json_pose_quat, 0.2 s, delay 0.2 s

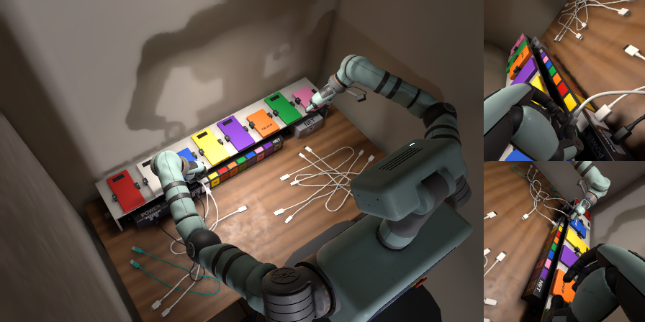R 497 -267 1043, 9 -2 -100, 26 97 1, 11, tips 14 22 90, 14 56 91, 5 37 63. L 576 165 896, 7 2 -100, -4 100 2, 0, tips 18 -30 89, 15 -49 91, 5 -38 52. Base. Camera -61 446 2074, 44 -32 -84, -56 -83 2
{"right": {"position": [0.497, -0.267, 1.043], "rotation": [0.044, 0.129, 0.991, -0.003], "gripper": 0.011, "thumb": [0.014, 0.022, 0.090], "index": [0.014, 0.056, 0.091], "middle": [0.005, 0.037, 0.063]}, "left": {"position": [0.576, 0.165, 0.896], "rotation": [0.034, -0.020, 0.999, 0.009], "gripper": 0.000, "thumb": [0.018, -0.030, 0.089], "index": [0.015, -0.049, 0.091], "middle": [0.005, -0.038, 0.052]}, "base": [0.000, 0.000, 0.000]}

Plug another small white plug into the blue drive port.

{"right": {"position": [0.498, -0.267, 1.043], "rotation": [0.043, 0.129, 0.991, -0.003]}, "left": {"position": [0.582, 0.167, 0.896], "rotation": [0.034, -0.071, 0.997, 0.010], "thumb": [0.018, -0.050, 0.077], "index": [0.020, -0.028, 0.074]}}
